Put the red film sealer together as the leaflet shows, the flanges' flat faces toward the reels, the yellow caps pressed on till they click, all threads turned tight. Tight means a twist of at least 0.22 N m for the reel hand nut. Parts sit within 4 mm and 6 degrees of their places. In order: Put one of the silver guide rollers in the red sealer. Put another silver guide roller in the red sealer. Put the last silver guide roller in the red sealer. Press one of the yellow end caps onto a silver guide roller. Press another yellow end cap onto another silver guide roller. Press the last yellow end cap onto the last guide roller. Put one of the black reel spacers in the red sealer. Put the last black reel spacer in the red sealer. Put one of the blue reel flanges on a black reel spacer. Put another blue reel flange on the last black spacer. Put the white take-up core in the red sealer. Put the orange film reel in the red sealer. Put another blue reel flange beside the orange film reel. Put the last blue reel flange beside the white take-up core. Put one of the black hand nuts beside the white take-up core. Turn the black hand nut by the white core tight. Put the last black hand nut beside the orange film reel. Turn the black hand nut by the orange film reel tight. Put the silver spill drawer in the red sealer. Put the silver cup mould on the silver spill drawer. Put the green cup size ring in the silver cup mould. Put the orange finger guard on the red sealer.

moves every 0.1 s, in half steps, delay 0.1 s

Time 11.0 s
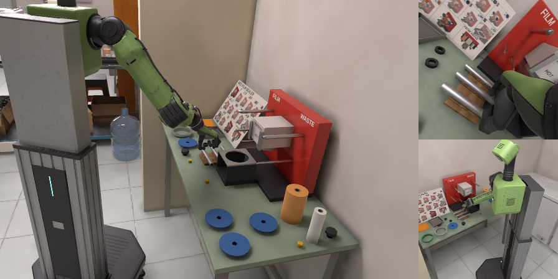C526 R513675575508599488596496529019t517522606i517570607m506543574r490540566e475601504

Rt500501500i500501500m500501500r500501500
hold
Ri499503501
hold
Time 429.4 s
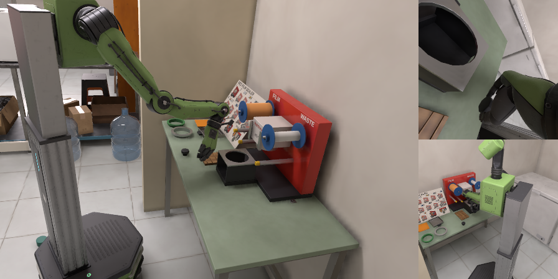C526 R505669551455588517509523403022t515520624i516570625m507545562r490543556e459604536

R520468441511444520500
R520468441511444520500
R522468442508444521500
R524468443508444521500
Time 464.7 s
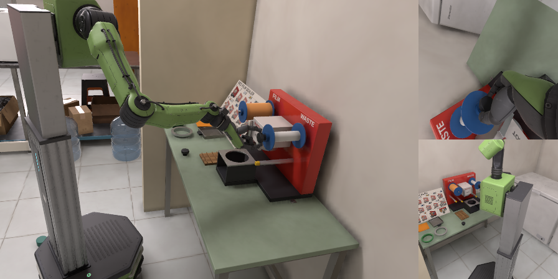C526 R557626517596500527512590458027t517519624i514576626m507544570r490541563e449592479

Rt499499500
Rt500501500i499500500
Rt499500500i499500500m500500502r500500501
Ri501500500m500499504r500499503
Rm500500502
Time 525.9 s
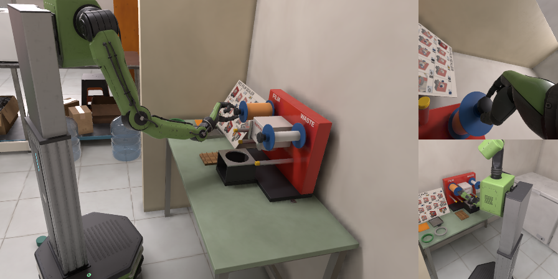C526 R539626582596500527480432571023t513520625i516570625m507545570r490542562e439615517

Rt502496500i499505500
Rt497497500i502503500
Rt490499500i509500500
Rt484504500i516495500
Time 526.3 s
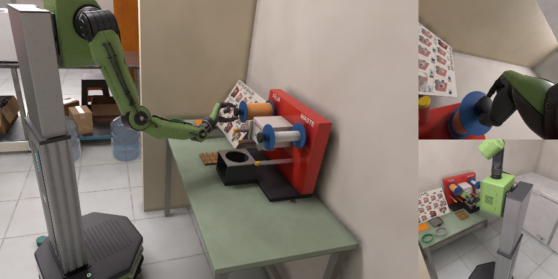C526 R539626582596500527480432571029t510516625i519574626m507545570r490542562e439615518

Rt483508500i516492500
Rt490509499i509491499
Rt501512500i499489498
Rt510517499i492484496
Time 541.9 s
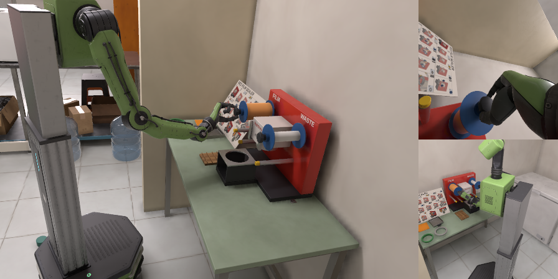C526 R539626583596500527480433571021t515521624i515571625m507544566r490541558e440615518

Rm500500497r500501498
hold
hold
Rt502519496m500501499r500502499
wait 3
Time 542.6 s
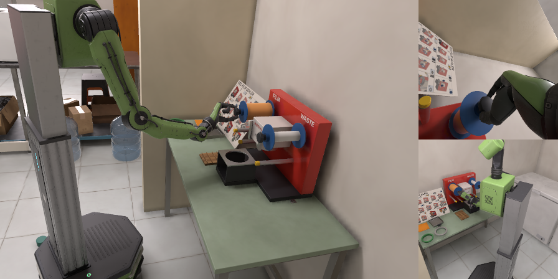C526 R539626582596500527480433571022t515521624i515571625m507545563r490544555e440615518

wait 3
R501500498
hold
hold
Rt501515497i502485497m500500501r500500501
Rt500500499i500500499m500500502
Rt499495500i500505500m500500503r500499502
Rt494496500i505503500r500499502
Rt487500500i512499500m500500502r500499502
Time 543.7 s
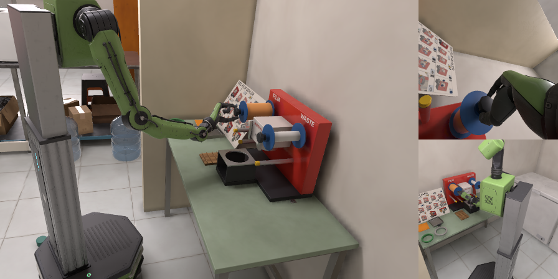C526 R540626582596500527480433571027t513518624i517575625m507545565r490543558e440615518

Rt483505500i517494500r500500502
Rt485508500i515493500m500500502
Rt495510500i506491499
Rt506515500i496487498r500500501
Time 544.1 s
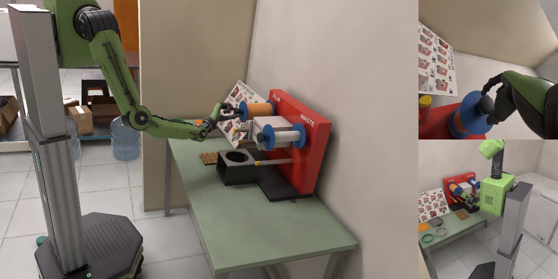C526 R540626582596500527480433571016t495525625i535567625m507545568r490543559e440615518

Rt512518499i490483496
Rt515513500m500500501
Rt515512499r500500501
Rt516512498i492486495
Rt516513498i490486495
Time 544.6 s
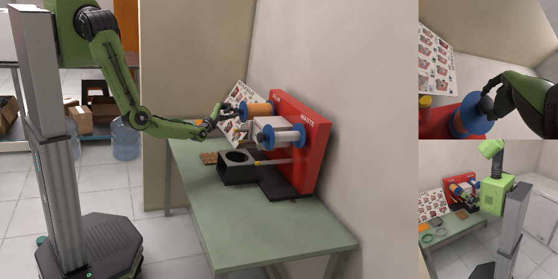C526 R539626582596500527480433571012t499528625i532565626m507545569r490543561e439615518

Rt517513497i489486494
Rt518514496i489485494
Rt519515496i491484495
R502500501503500499500t519516496i492483495
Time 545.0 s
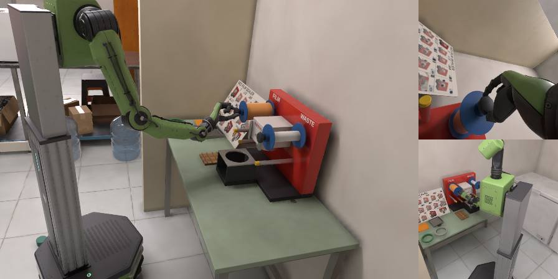C526 R539626582596500527480433572017t502525624i523569626m507545569r490543561e439615517

hold
Rt511517496i499483496m500500501
Rt510509498i500491498
Rt511497500i499502500
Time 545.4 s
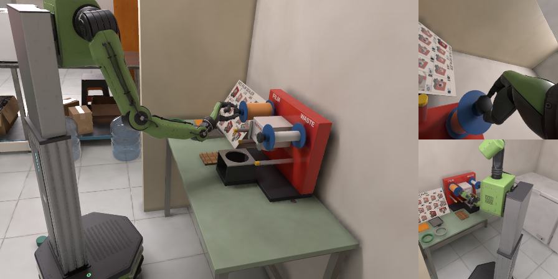C526 R540625582596499527479433571018t507524624i516570625m507545569r490543561e440615517

Rt511493501i498506500
hold
Rt501497500
Ri501501500
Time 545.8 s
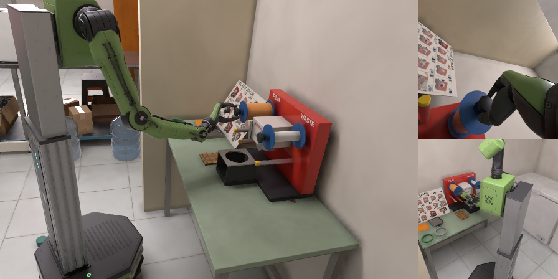C526 R540626582596500527480432571028t517518625i514575625m507545570r490543561e440615518

Rt498499500
Rt501500500i499500500
Rt500501500i500501500m500499503r500498503
Rt499501500m499499504r500498504
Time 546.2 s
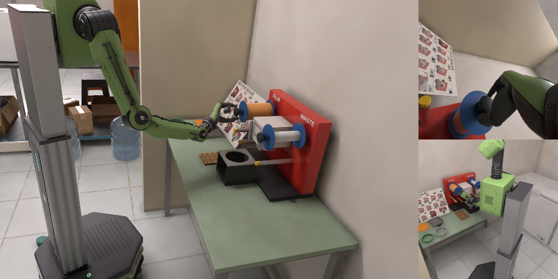C526 R540626582596500527480432571029t516517624i514576625m507545570r490543561e440615518

Rt498499500i501501500m499499504r500498504
R502502501497504492500t499496500i501504500m500500502
R508504501491510481500m500500501
R512504503489514475500
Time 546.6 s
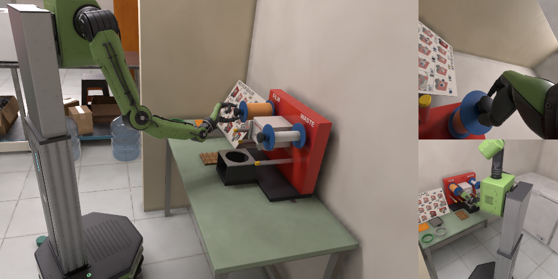C526 R540627582597496525479435573031t515515624i515579625m506544574r490540566e441615520

R510504502489514475500
R507502503489516475500
R505502504489516475500
R503500503489516475500
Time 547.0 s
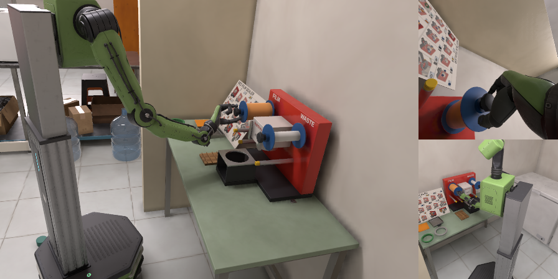C526 R542627582597481516476444579033t515514624i515580625m506544574r490540566e444614525

R503500503490516478500
R501500503493510486500
R499500502498504495500
hold
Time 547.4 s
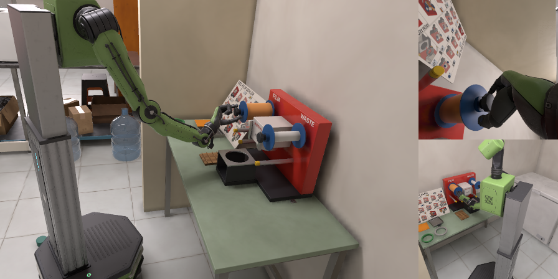C526 R542626583594467508477454586033t515514624i515580625m506544574r490540566e447612531

Rt500503500i500498500
Rt500506500i500495500
hold
Rt500505500i500495500
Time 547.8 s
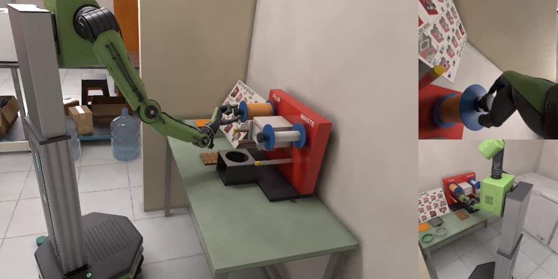C526 R542626583594467508477454585028t515517624i515577626m506544574r490540566e447612531

Rt500504500i500495500
Rt500504500i500495500
Rt500504500i500495500
Rt500501500i500498500
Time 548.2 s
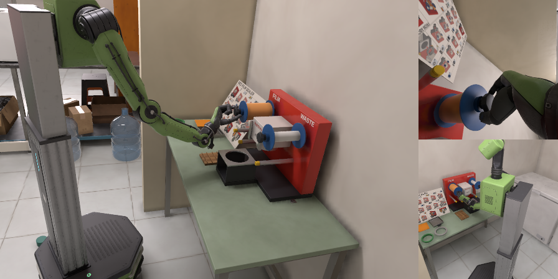C526 R542626583594467508477454585021t515522625i515572626m506544574r490540566e447612531

Rt501513497i501487497m500500498r500500499
Rt502524493i503476493m500500497r500500497
Rt503530490i504470489m500500497
R498500499502496505500t503531489i504469488m500500497r500500497
R498500499504492515500m500500497r500500497
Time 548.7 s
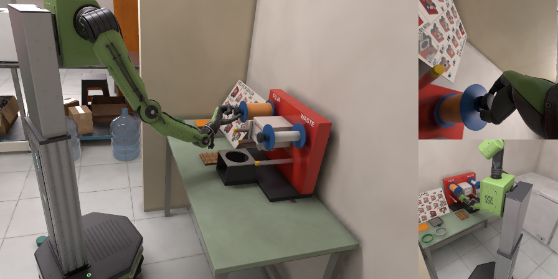C526 R543626583594468509476453585015t516526624i518567625m506544571r490540562e447612531

R496500498504488521500t503532488i502470488m500500497
R496502500504488526500i498472488m500500497r500500497
R494500499508486526500t504531488m500500497
R493496497511486525500t508531488i503472489m500500497r500501497
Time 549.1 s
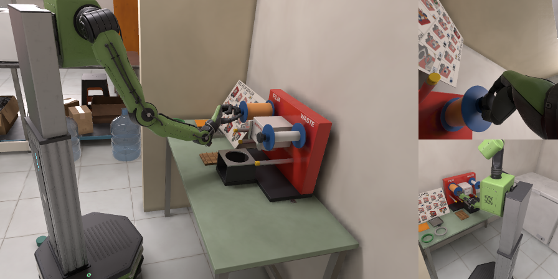C526 R543626583597484516478445581013t512527623i518566624m506544566r490540559e443614524

R493496497513486524500
R492496499516486523500m500501497
R493496497519486522500t509531488r500501499
R493496497520486520500
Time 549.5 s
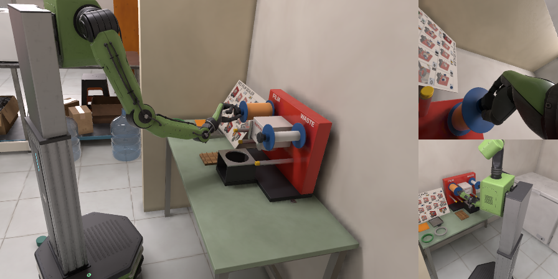C526 R543627583597498525481433572014t512527623i518566624m506545563r490541557e442614521

R493496497520486520500
R493496497522486519500t509531488r500501499
R493496497523484517500
R491496496523486517500
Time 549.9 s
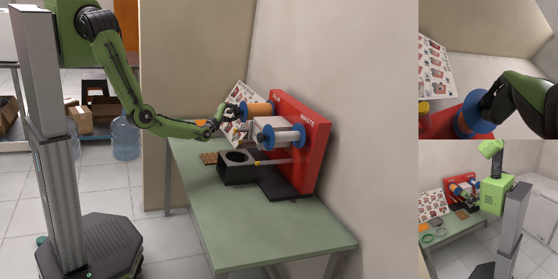C526 R543627583594507534484421559014t513527623i518566624m506545563r490543556e443613520

R490496498524486515500
R490498498524484515500
R490498498525484513500t510531488
R490496498524486511500
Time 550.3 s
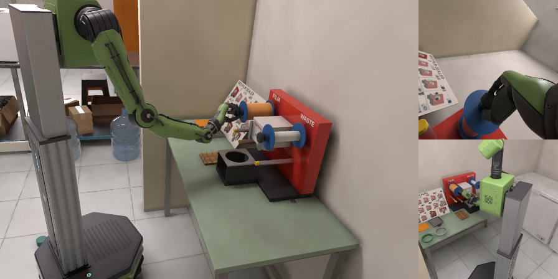C526 R543627583588511545489411544013t514527623i517566624m506545563r490543555e445613521

R490496498516490507500
hold
hold
R494496499500500500500
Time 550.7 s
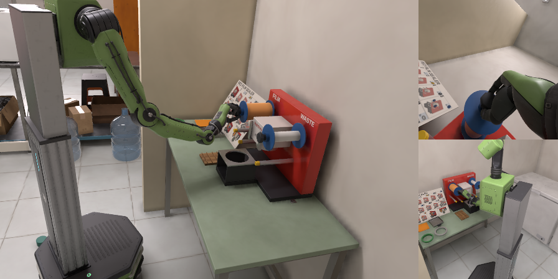C526 R543627583586512549491408538013t515527623i517566624m506545563r490543555e446612521

hold
hold
hold
hold
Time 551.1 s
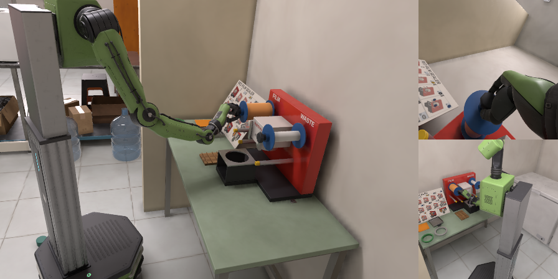C526 R544627583586512549491408539013t515527623i517566624m506545563r490543555e446612521

R496496498500500500500
hold
hold
hold
Rt505519495i501483495
